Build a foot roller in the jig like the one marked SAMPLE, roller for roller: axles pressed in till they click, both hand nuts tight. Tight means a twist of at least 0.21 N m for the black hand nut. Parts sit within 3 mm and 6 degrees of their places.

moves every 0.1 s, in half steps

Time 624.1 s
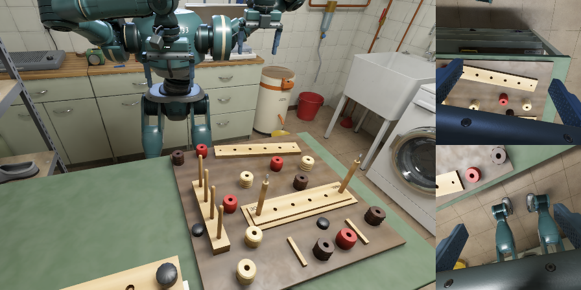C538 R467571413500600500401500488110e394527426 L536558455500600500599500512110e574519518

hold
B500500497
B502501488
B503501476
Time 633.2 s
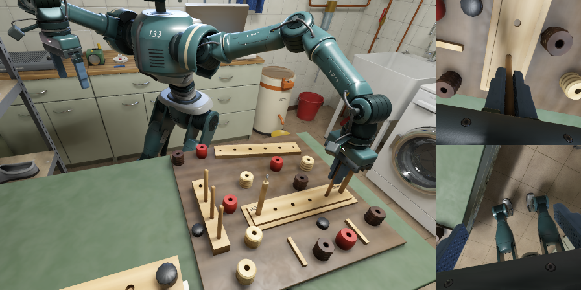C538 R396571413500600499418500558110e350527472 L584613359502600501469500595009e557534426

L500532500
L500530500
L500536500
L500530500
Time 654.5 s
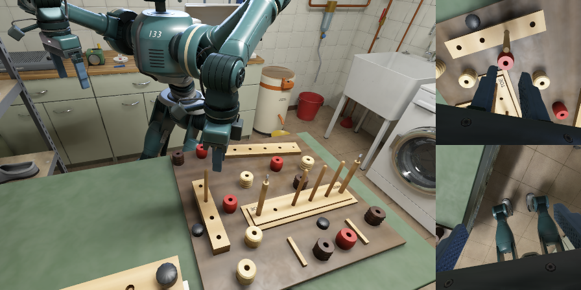C538 R396571413500600500418500558110e350527472 L501593349502600501521499598028e531510413

L448510498
L476504498
L493502500
hold
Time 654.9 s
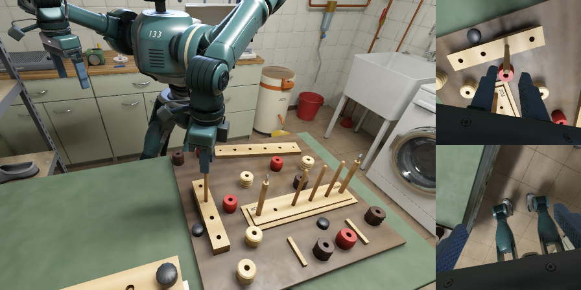C538 R396571413500600500418500558110e350527472 L497593349501600501521499598028e528510411

hold
L500522500
L499548498
L501578497
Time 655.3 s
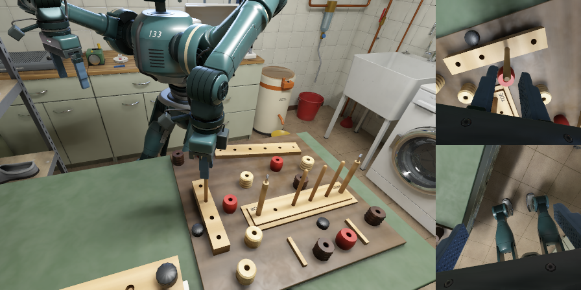C538 R396571413500600499418500558110e350527472 L496600349501600501521499598028e528511409

L501590497498500501500
L499582498
L499558498498500501479
L499532498
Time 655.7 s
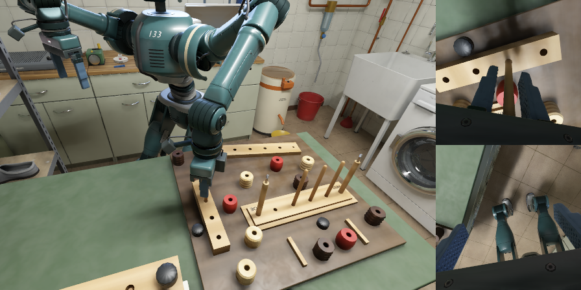C538 R396571413500600499418500558110e350527472 L497615348501600500521500598023e527517403

L500512500
L500502500
hold
hold
L500500500500500500497
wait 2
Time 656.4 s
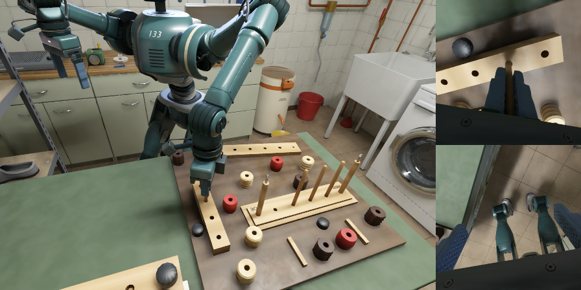C538 R396571413500600500418500558110e350527472 L496616348500600500521500598009e527518402

L500478500
L503456501
L513432502500496500500
L529428506500492500500
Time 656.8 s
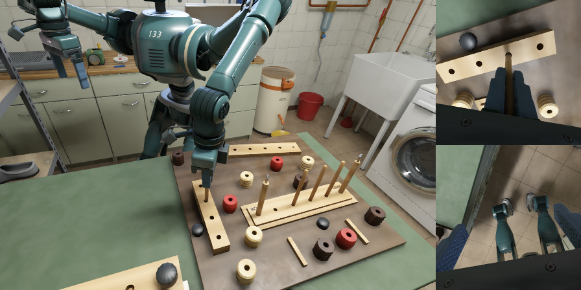C538 R396571413500600500418500558110e350527472 L498606348500600500519500598009e529515406

L563446512500484500500
L587476519502476499500
L604496521502470499500e536492546
L609500521500468500500
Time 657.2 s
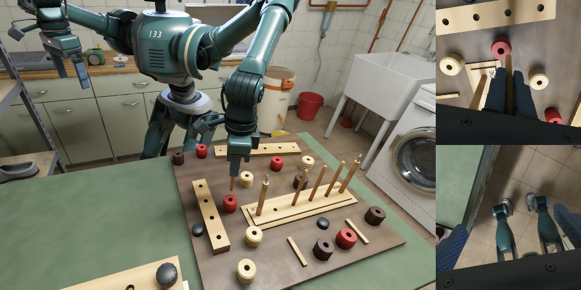C538 R396571413500600500418500558110e350527472 L516601352500600500501500600009e536513416

L609504513499468498500
L605512502499468498500
L594526476500468500500
L578536455500470500500
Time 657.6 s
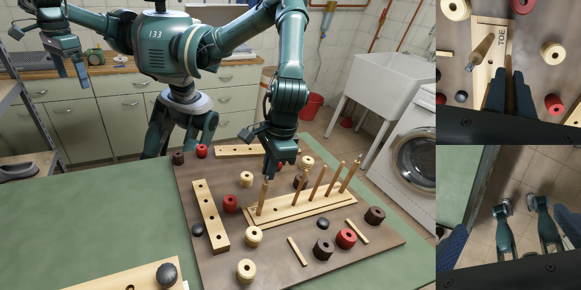C538 R396571413500600499418500558110e350527472 L537604351500600499479501598009e542515420

L556534456502476499500
L535524468499486498500
L516510484499494498500
L506504494499498498500
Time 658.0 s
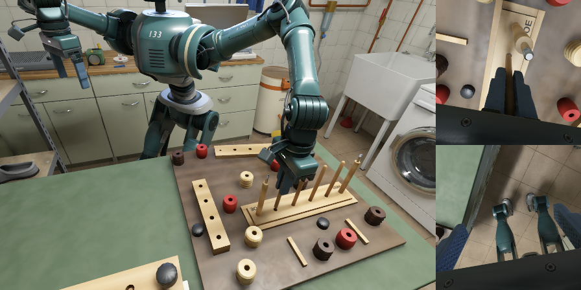C538 R396571413500600499418500558110e350527472 L544608345500600500470500595009e544522414

hold
hold
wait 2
L497498499
hold
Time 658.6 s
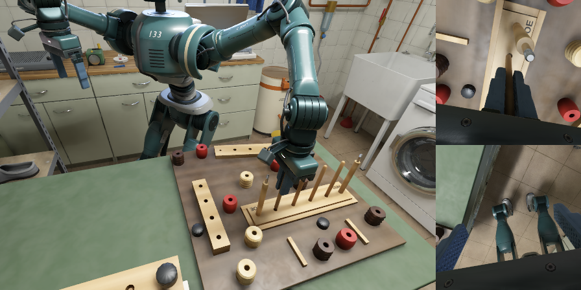C538 R396571413500600500418500558110e350527472 L543608345501600499469501595009e543522414

hold
hold
L501508502502500499500
L503514505
L505518504
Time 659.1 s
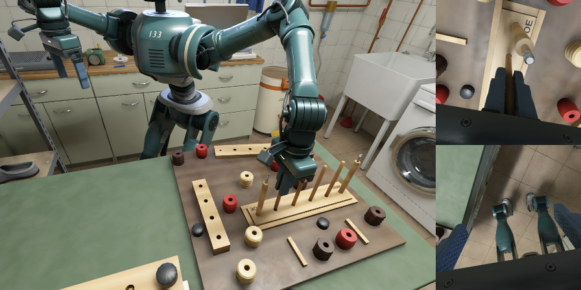C538 R396571413500600500418500558110e350527472 L544610345501600500469500595009e543523414

L503516501
L500518500
L500522500
L500528500
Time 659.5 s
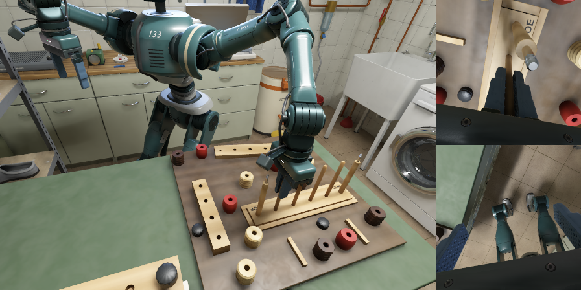C538 R396571413500600499418500558110e350527472 L544612346501600500469501595009e544524413

L500538500e497512488
L499530498
L500536500
L502530499
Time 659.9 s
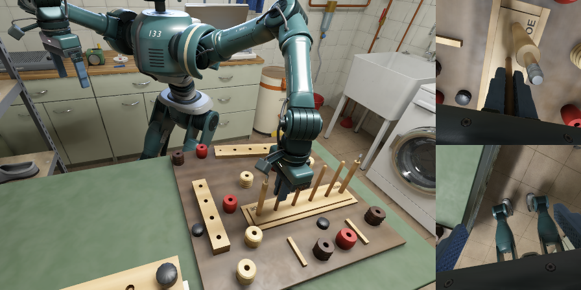C538 R396571414500600499418501558110e350527472 L544615346501600500469501595009e543525412

L502516499
L502502499
L502494499
L502492499
